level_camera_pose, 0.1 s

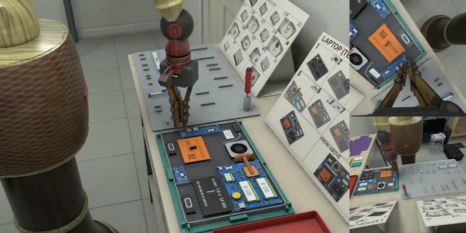R -9 625 909, 0 100 1, -91 0 41, 6. Camera 1539, -3 56 83, 100 5 0
R498656477500600501409500541006

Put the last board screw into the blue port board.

R498658472500600500409500542000
